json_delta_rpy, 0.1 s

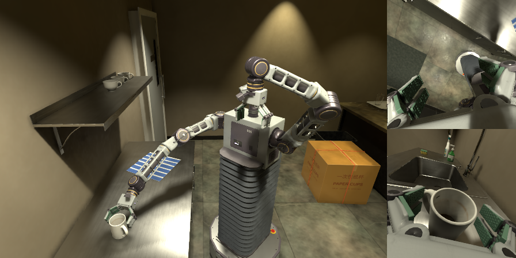R 952 -138 73, 80 50 -33, 53 -85 -1, 112. L 451 258 573, 0 0 -100, 0 -100 0, 112. Camera 1216 727 944, -62 -67 -41, -73 68 -3

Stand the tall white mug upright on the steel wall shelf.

{"right": {"position": {"x": -0.6, "y": -0.1, "z": 0.2}, "grip": 0.64}}
